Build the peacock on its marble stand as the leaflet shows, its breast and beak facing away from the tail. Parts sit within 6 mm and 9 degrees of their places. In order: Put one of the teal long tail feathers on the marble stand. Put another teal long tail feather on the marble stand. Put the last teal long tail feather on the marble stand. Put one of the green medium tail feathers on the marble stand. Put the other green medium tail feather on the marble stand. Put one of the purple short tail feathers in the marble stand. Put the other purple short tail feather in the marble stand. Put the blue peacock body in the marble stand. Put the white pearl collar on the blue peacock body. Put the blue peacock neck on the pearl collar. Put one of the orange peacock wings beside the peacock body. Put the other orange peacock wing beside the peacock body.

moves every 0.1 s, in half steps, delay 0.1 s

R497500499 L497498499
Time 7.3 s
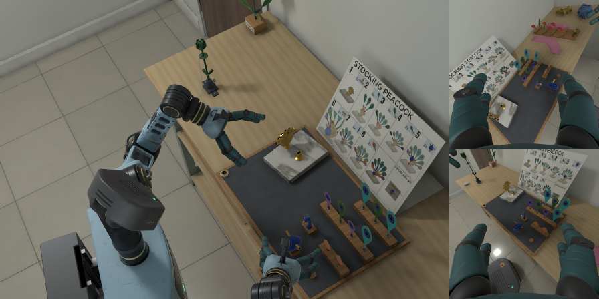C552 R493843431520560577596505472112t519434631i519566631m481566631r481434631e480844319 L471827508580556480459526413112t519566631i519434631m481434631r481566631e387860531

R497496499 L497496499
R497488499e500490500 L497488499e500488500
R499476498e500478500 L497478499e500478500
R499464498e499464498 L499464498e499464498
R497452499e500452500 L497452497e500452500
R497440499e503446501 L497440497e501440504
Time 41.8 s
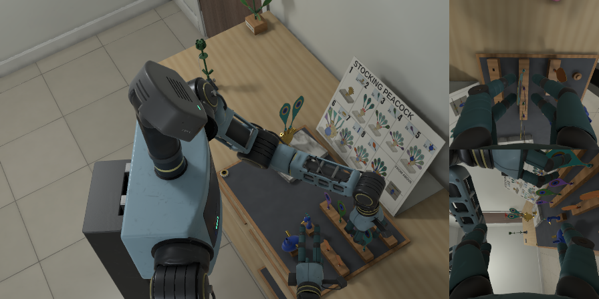C552 R507869449511520597504598479112t519434631i519566631m481566631r481434631e447832347 L544891468500600500414500450023t518520631i519480631m481480631r481520632e476829502

hold
Lt500494500i500505500m500504501r500494500
hold
Lt500494500i500505500r500494500
Lt500494500i500505500m500505500r500494500
Lt500494500i500505500m500506500r500494500
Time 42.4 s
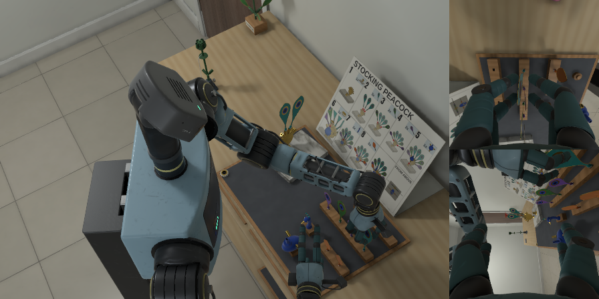C552 R507869449511520597504598479112t519434631i519566631m481566631r481434631e447832347 L544891468500600500414500450011t518513632i519485631m481484631r481513632e476829502

Lt500494500i500505500m500506500r500494500
Lt500494500i500505500m500506500r500494500
Li500505500m500506500r500494500
Li500505500m500506500
Lt500497499i500503499m500503499r500497499
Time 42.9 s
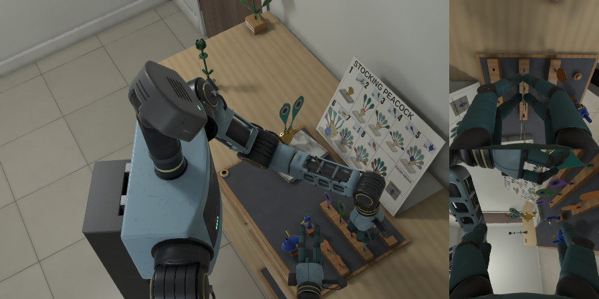C552 R507869449511520597504598479112t519434631i519566631m481566631r481434631e447832347 L544891468500600500414500450000t518506632i519491632m481492632r481507632e476829502

Lt500493497i500508496m500508496r500491495
Lt500489494i500514492m500514492r500485491
Lt500489494i500516492m500516491r500483491
Li500516492
L497494499r500485492
L497484499
L498470501
L498460501
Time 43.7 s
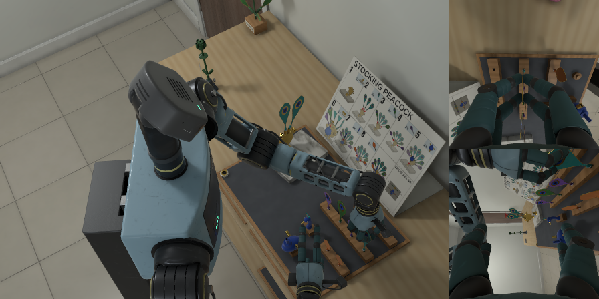C552 R507869449511520597504598479112t519434631i519566631m481566631r481434631e447832347 L544890468500600500414500450000t518504631i519492631m481493631r481505631e476829502

L502458506
L505466517501496497500
L511474534501488496500
L512478553498480494500
L510480570498472494500
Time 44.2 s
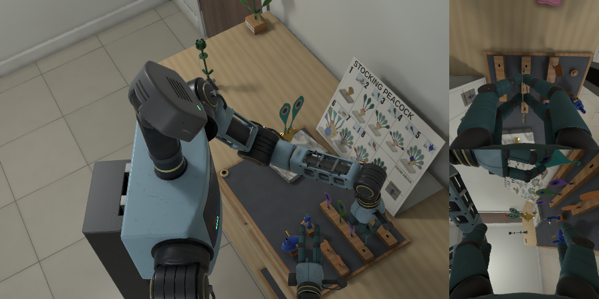C552 R507869449511520597504598479112t519434631i519566631m481566631r481434631e447832347 L546882472502600500415501447000t518504631i519492631m481493631r481505631e475828505

L506478584498466492500e479498546
L500476594497460490500
L493474597496456489500
L484474597496454487500
L476472598496452487500
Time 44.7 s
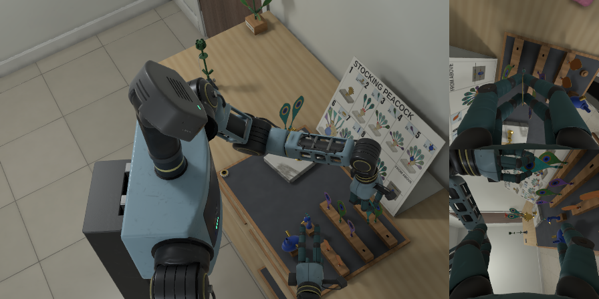C552 R507869449511520597504598479112t519434631i519566631m481566631r481434631e447831347 L547878489508600498433504426000t518504631i519492631m481493631r481505631e469829515

L466470599496452487500
L458470601496454487500
L448468602496454487500
L442468602498454486500
L433466599498452488500
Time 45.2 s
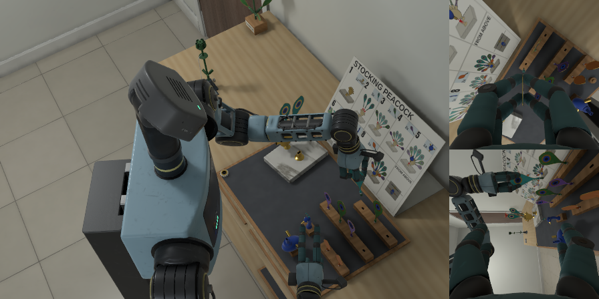C552 R507869449511520597504598479112t519434631i519566631m481566631r481434631e447831347 L540872511519598499462506408000t518504631i519492631m481493631r481505631e453830524

L424468597498452488500
L415468596499452490500
L407470592501452489500
L402472587501452489500
L398476582501452489500
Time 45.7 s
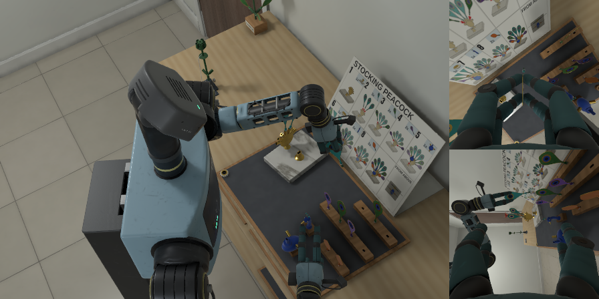C552 R507869449511520597504598479112t519434631i519566631m481566631r481434631e447831347 L524865531527596505496506400000t518504631i519492631m481493631r481505631e432829526

L396480577501452491500
L394484569502450493500
L396488562502450493500e415486451
L395492554501450491500e419486444
L400498548500452492500e428486439
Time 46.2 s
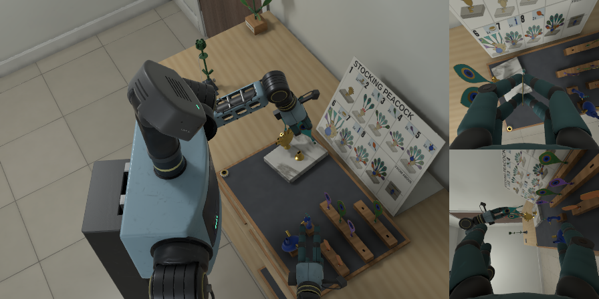C552 R507869449511520597504598479112t519434631i519566631m481566631r481434631e447831347 L503861547531594515531505405000t518504631i519492631m481493631r481505631e413826517

L402504541500454492500
L410510535500460494500
L420516527500466494500
L439520519501472496500
L458522513499480496500
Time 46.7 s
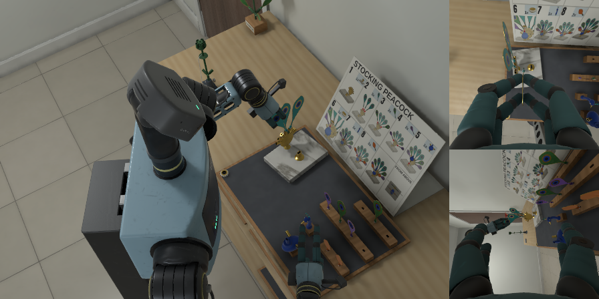C552 R506869449511520597504598479112t519434631i519566631m481566631r481434631e447832347 L485862556531592523557501418000t518504631i519492631m481493631r481505631e402824504

L476520510499488498500
hold
hold
L497502499
hold
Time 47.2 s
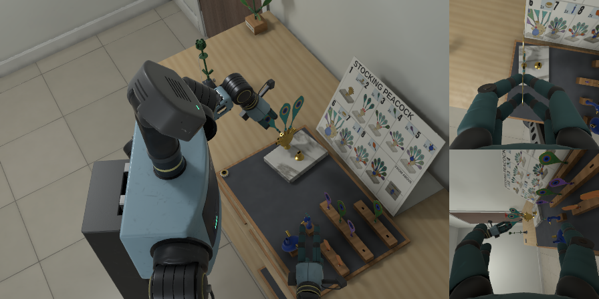C552 R506869449512520597504598479112t519434631i519566631m481566631r481434631e447832347 L481865558530592525563500422000t518504631i519492631m481493631r481505631e401823501

hold
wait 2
L502502499
L504506499503502501500
L504510501
L504510501
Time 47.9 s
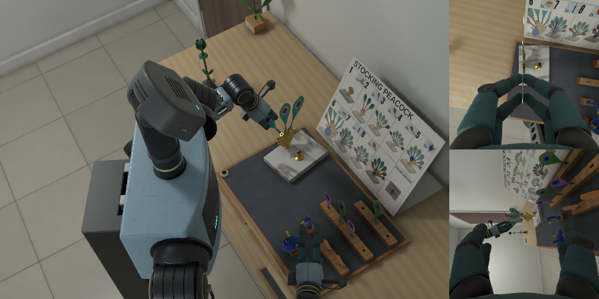C552 R506869449512520597504598479112t519434631i519566631m481566631r481434631e447832347 L481866557530592525563501422000t518504631i519492631m481493631r481505631e402824501

L503510501
L503508501
L503510501t500491496i500517491
L503510501
L503512503
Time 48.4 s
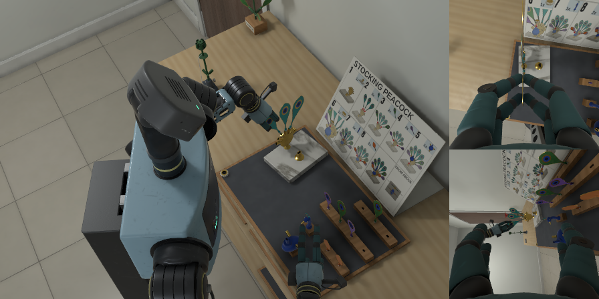C552 R506869449512520597504598479112t519434631i519566631m481566631r481434631e447832347 L482869558530592526562502422000t518504631i519492631m481493631r481505631e402824502

L503512503
L503514503
L503514503
L503512501
L503508501
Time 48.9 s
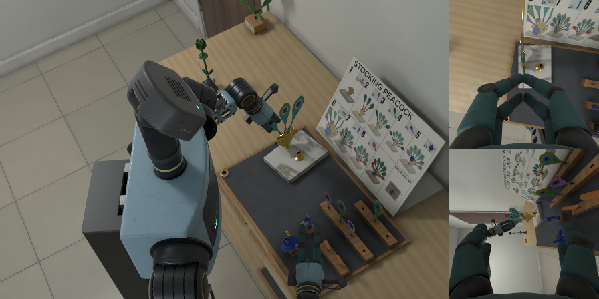C552 R506869449512520597504598479112t519434631i519566631m481566631r481434631e447832347 L483872559530592526562502422000t518504631i519492631m481493631r481505631e404825502

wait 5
L500502500
hold
hold
Lt500493496i500512494m500512494r500489494
Lt500498499i500504498m500504498r500496498
Lt500501500i500499500m500499500r500501500
L500500500t500503500i500497500m500497500r500503500
Lt500505500i500495500m500495500r500505500
